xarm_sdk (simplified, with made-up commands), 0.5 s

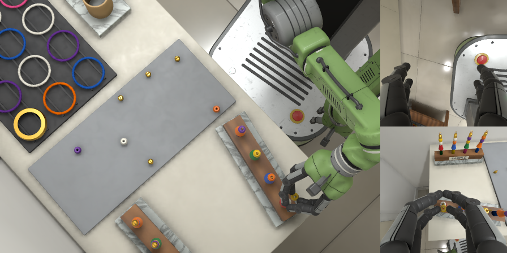R 448 184 936, 62 -15 -77, -23 -97 0, 0, tips 18 -8 146, 18 5 146, -18 12 147, -18 -14 147. L 140 240 393, -2 20 -98, 0 -98 -20, 126, tips 18 74 147, 18 -74 147, -18 -74 147, -18 74 147. Base. Camera 589 38 2146, -11 -9 -99, -59 81 0
right.set_servo_cartesian([447.8, 183.9, 936.0, 179.8, -39.7, -13.4])
right.set_gripper_position(0)
right.move_thumb(18.4, -7.6, 145.9)
right.move_index(18.4, 5.4, 146.2)
right.move_middle(-18.4, 12.3, 146.7)
right.move_ring(-18.4, -14.2, 146.7)
left.set_servo_cartesian([139.6, 239.9, 392.6, -168.2, 1.0, 0.3])
left.set_gripper_position(850)
left.move_thumb(18.4, 74.0, 146.6)
left.move_index(18.4, -74.1, 146.5)
left.move_middle(-18.4, -74.1, 146.5)
left.move_ring(-18.4, 74.1, 146.5)
base.move(0.0, 0.0, 0.0)

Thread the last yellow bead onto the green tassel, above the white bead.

right.set_servo_cartesian([449.4, 184.3, 933.9, 180.0, -39.7, -13.4])
right.move_thumb(18.4, -5.1, 145.1)
right.move_index(18.4, 2.2, 144.1)
right.move_middle(-18.4, 6.4, 144.6)
right.move_ring(-18.4, -8.5, 144.7)
left.set_servo_cartesian([139.6, 239.7, 392.6, -168.2, 1.0, 0.3])
base.move(-0.1, 0.3, 0.0)
